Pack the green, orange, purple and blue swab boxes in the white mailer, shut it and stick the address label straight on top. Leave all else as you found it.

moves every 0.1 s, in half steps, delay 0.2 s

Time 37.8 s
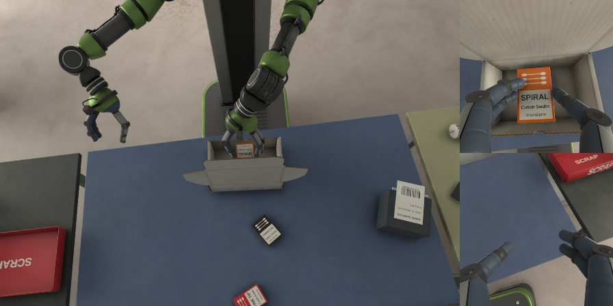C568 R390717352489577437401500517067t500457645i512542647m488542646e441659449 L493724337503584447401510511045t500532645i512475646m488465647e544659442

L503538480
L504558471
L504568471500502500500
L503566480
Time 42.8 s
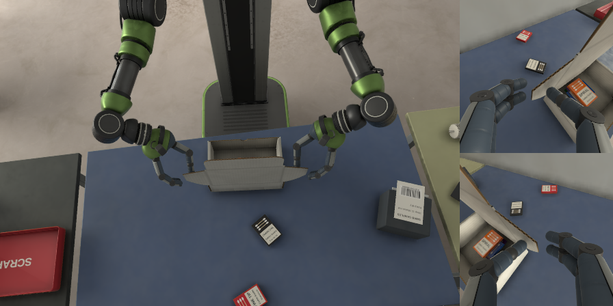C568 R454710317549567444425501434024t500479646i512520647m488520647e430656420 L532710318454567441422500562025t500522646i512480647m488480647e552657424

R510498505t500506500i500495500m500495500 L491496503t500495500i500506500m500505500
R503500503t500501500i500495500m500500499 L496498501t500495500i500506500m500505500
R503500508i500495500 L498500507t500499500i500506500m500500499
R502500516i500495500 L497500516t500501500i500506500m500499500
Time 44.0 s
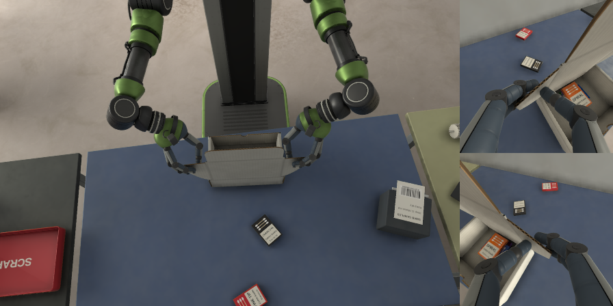C568 R458710325539567437415500447008t500487644i512505645m488520647e434659435 L528710327464567435413501549008t500513644i512495645m488482647e547659439

R542502534490542497500i500493496m500489496 L458504530490456502500t500496498i500505497m500511496
R545506530484540497500i500492496m500490497 L455506529484460504500t500496498i500506497m500511496
R541510532475536496500i500490496 L458512530476464504500i500508496m500511496
R538516535468530495500t500502500i500487495m500496500 L461516533467470503500
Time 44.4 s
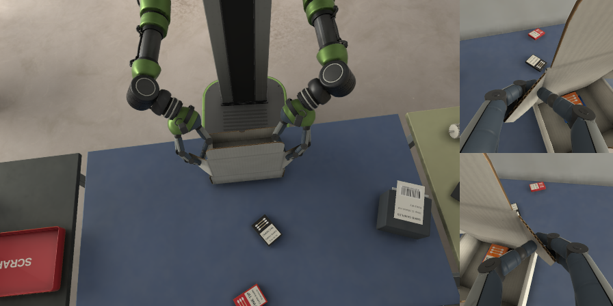C568 R464710331522563426404499470000t500493642i512508646m488512644e436659450 L521710332482563424403502525002t500508642i512495645m488484646e546659453

R531522538462524495500t500502500m500498500 L468524535463476503500t500499500i500509496
R523528539458518496500i500486494 L475530537459482504500
R516536537456512497500 L483538536456486503500i500511495m500509497
R509542537456508497500 L490544536456490501500t500501501
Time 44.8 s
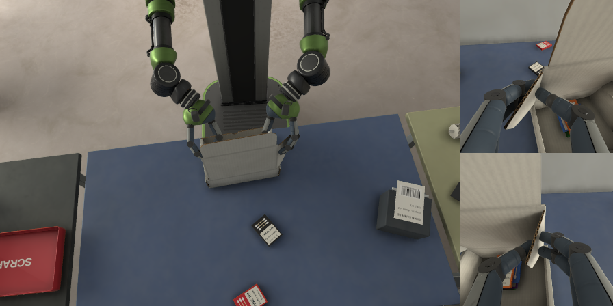C568 R468712336513545412401498485004t500491644i512515648m488509644e434658461 L517712337491545411401503511000t500506641i512493645m488486645e548657464

R504548535456506497500i500478491 L495550534456492501500i500513494
R499550532454506497500t500503499i500479492 L501552532456492501500
R495550527454506497500t500502499i500475490 L506554528454492502500t500501501
R490548525454506497500i500477490 L511550524456492501500m500506498
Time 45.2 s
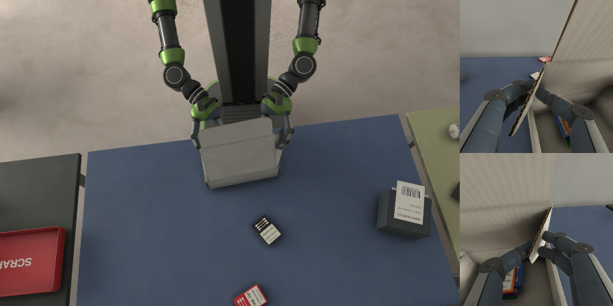C568 R469718340510525404401497489003t500491644i512515649m488509644e432657463 L516717342494525403400504507000t500508642i512494645m488487645e550657466

R487542522459506498500i500478490 L516544520460492502500t500499500
R485536518466504500500t500504498i500481491 L516534515467494502500i500510495m500503499
R489524510477504500500t500507498m500499500 L512524510477496500500t500495499i500511495m500504499
hold
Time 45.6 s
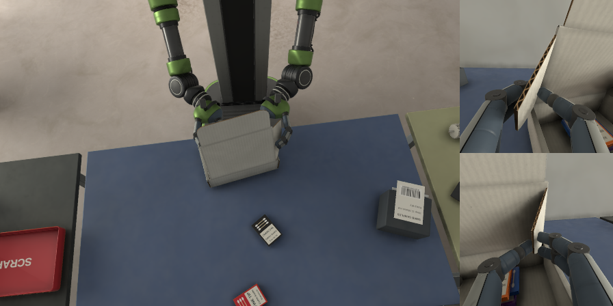C568 R467724344508503400400497492002t500489644i512507646m488509644e433659455 L517723345497503400400503503000t500510643i512496645m488490644e549659458

Ri500485493
Ri500484493m500499500 Lt500493497i500512494
hold
hold
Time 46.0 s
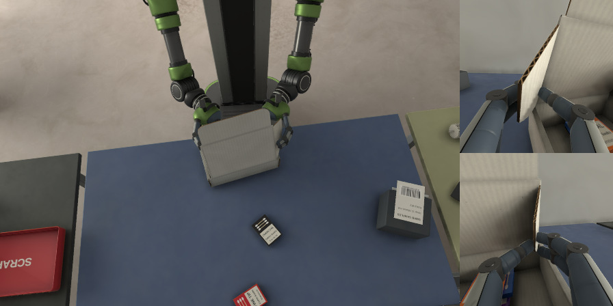C568 R466725344506497400400497494001t500489645i512507646m488508644e434659452 L518724345498497400400504502000t500510644i512496645m488490644e548659455

R501496497505500502500t500508497i500483492m500499499 L503498497505500502500
R500488494511500502500 L503492490511502502500
R500482487519498506500 L505488479518508504500
R499476481522494509500 L509486465525514504500
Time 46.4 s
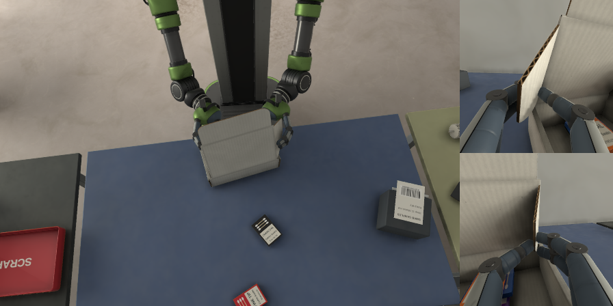C568 R466724344506501400400497494000t500489645i512506646m488506643e434659454 L518724345498501400400502502000t500510644i512496645m488490645e548659456

R496476476524490513500 L513486453526524501500
R490476472524484513500 L516488443526530501500t500494498i500513493m500504499
R485480469522476513500 L518490438525538497500
R482484468520470514500 L519494436523544498500
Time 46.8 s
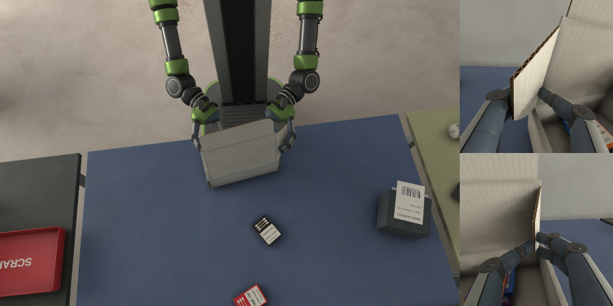C568 R466721340511512401401493488000t500489645i512506646m488506643e434658459 L520722339487512402401500513000t500510644i512496645m488490645e546659456

R480490469517468513500 L519498436520548497500
R481494471515466512500 L520500437518548496500
R480496473512466509500 L516500443514544497500
R481494477509468507500 L514498450509540497500
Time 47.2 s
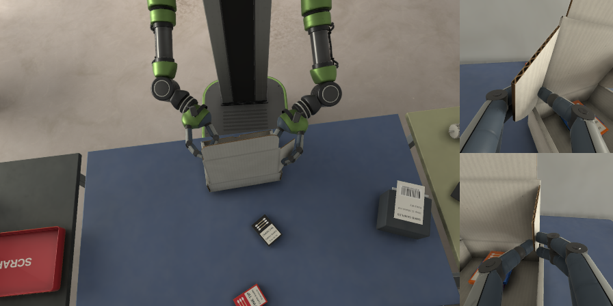C568 R463719335526523406405489471000t500489645i512506646m488506643e436659456 L522722328463523410407498537000t500510644i512496645m488490645e547659441

R482496481508472505500 L509498461508534497500
R484496487508476504500t500506498i500487494 L506498470508528497500t500495499i500510495m500502500
R490496491505482502500t500502499i500496498 L505498483506518500500t500498500i500504499m500501500
Rt500499500i500501500m500501500 L502498493t500501500i500499500m500499500
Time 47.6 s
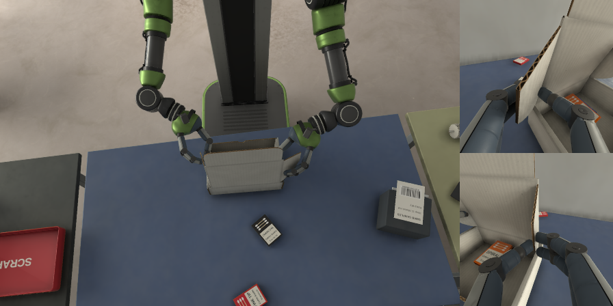C568 R461719331541528414412488454000t500489645i512506646m488506643e436659447 L523722321445528421417497556000t500510644i512497645m488490645e551657424

Rt500498500i500502500m500502500 Lt500502500i500498500m500498500
Rt500497500i500503500m500504500 L498498501500502500500t500503500i500497500m500497500
Rt500496500i500504500m500505501 Lt500504500i500496500m500496500
Rt500488500i500517500m500515503 Lt500513500i500483500m500487500
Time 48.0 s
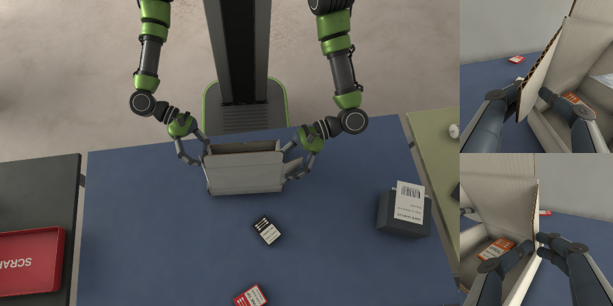C568 R460718331544529415414488451004t500487645i512508646m488508643e436659445 L524722320443529423419496559005t500512644i512494645m488488646e553656421

Rt500489500m500514503 Lt500512501i500483501
L501498502i500486501m500492501
Rm500505501 Li500493501
Rm500503501 Lt500502500
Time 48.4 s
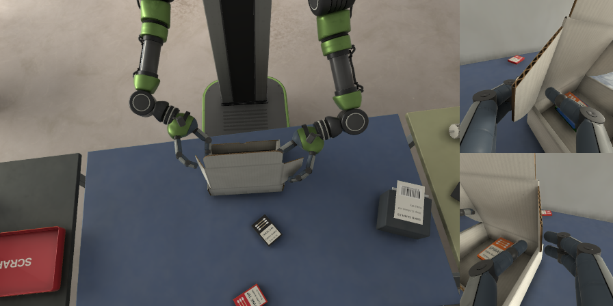C568 R461718331544530415414488451030t500475645i512523646m488522646e436659445 L523722320443529423419496559030t500524645i512478646m488476646e553656420

Rt500499500 Lm500499500
Li500499500
R499500503
hold
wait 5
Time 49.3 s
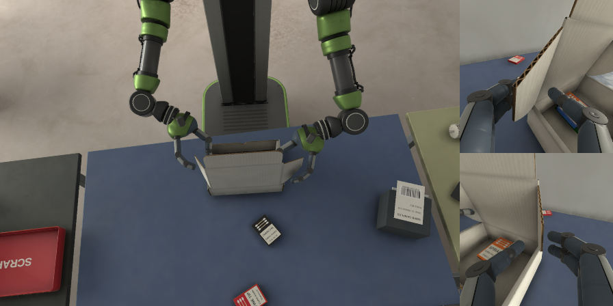C568 R460719331544530415414488451034t500474645i512525646m488524646e436659445 L524722320443529423419496559034t500526645i512475647m488475646e553656420

R499490498509502501500 L504488505505502492500
R501482496518504504500 L510476509511504483500
R502474493526506508500 L516462513517504477500
R501468491531508508500t500504500i500496500m500496500 L519456517521504471500t500496500i500504500m500504500
R500466489535510509500t500505500i500495500m500495500 L519452518523504470500i500505500m500505500
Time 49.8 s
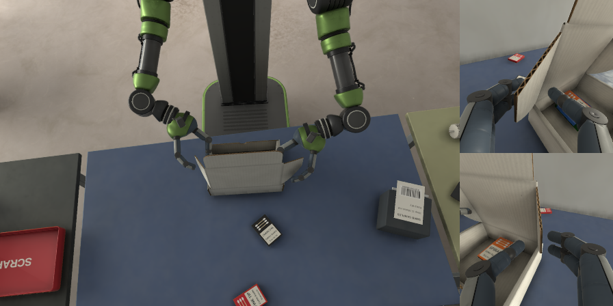C568 R460716330541539418413491452033t500474645i512525646m488524646e436659446 L525719321444539427420499560034t500526645i512475647m488475646e551657425

R502466489535510509500t500505500m500495500 L519452517523506470500t500496500i500505500
R502470489532508507500t500505500i500495500m500495500 L518458515522504473500t500496500i500505500m500505500
R500476489528506507500t500505500i500495500m500495500 L517464511519504476500t500496500i500505500m500505500
R500484494t500505500i500495500m500495500 L510476509t500496500i500505500m500505500
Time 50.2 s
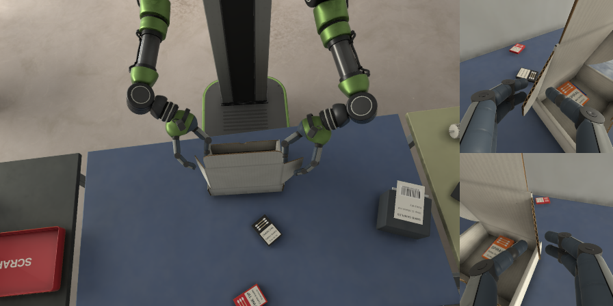C568 R461712329536554424411495455023t500479645i512520646m488519647e436659446 L528713324449555433422504562024t500522645i512481647m488480646e550658431

R499490498510502503500t500505500i500495500m500495500 L505486507505502492500t500496500i500505500m500505500
Rt500505500i500495500m500495500 Lt500496500i500505500m500505500
R501498502t500505500i500495500m500495500 Lt500496500i500505500m500505500
Rt500505500i500495500m500495500 L501498502t500496500i500505500m500505500
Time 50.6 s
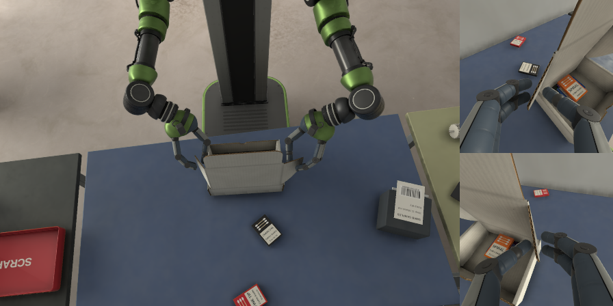C568 R461711328533561428410497456009t500486645i512513647m488513647e436659444 L529710325453561437423506564012t500516645i512487647m488486647e550658431

Rt500505500i500495500m500495500 Lt500496500i500505500m500505500
Rt500505500i500495500m500495500 Lt500496500i500505500m500505500
Rt500501500i500495500m500499500 Lt500496500i500505500m500505500
Rt500503498i500498499m500497498 Lt500497499i500502499m500503499
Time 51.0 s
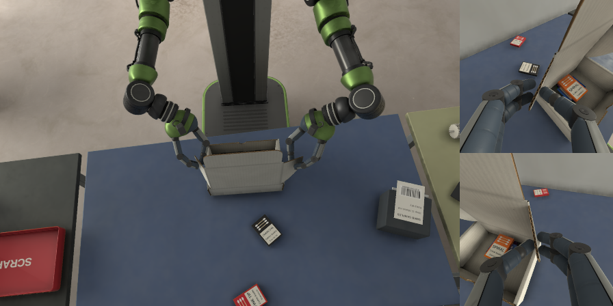C568 R461711328533561428410497456001t500491646i512508647m488509647e436659444 L529710325453561437423506564005t500512645i512492647m488490647e550658431

R501500502500502500500t500509495i500494497m500492496 L499500503500498500500t500491496i500506497m500508496
R511500507499514498500t500516492i500490495m500487494 L496500512500486500500t500486492i500509494m500513493
R521500511501526497500t500516492i500489495m500487494 L490500521501472502500t500485492i500509495m500514493
R531498514501536496500m500486494 L483500530499460503500t500485493i500509496m500514494
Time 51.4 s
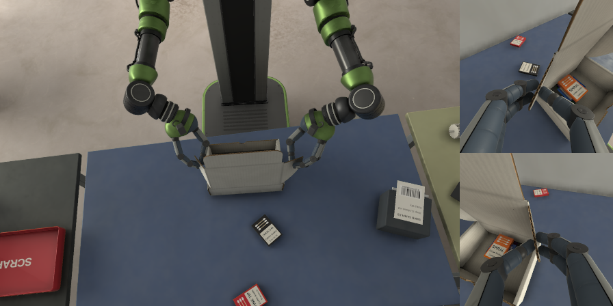C568 R461711327532560427410497457000t500492645i512506646m488508646e436659445 L529710325454561436422506562000t500510644i512496645m488491647e549658432

R533498514501540496500 L478500533499454504500t500486494
R531498510499542496500i500489495 L471500532499452504500
R527498505499538496500m500488495 L468500524499450504500
R520498503499532496500 L464502519498450505500
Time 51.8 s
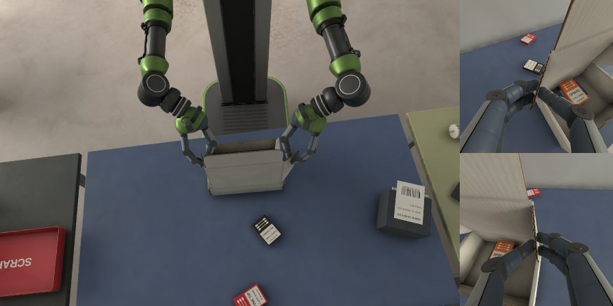C568 R466711329515560422402499480000t500493644i512508646m488507646e435659453 L526710329471561426408504540000t500509644i512496645m488492646e546659446

R516500503497526497500i500487494 L463502516496450506500
R512500504495516498500 L462502514496452506500
R509502507495510498500 L464504513494456506500t500487494i500511495
R505502509493504498500 L465504510491462505500
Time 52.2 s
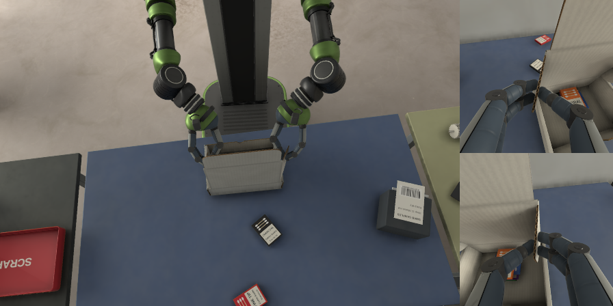C568 R468711329505559420400500493000t500493644i512509646m488506646e434659456 L522711331489560421401503516000t500509644i512495645m488493646e546659457

R503504509492500501500 L471504508491470503500
Ri500485493m500490495 Li500513494m500510496
R502502506 L487502505
L492500503498498501500
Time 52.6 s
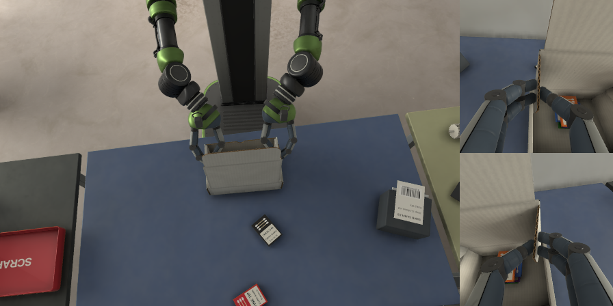C568 R468711330504556417400500496000t500493644i512509646m488506646e433658457 L518711332502556417400501498000t500509644i512494646m488495645e549658461

hold
L496500501
hold
R501500504 L496500501
R499504509496494499500 L490502508494500500500i500514493m500508496
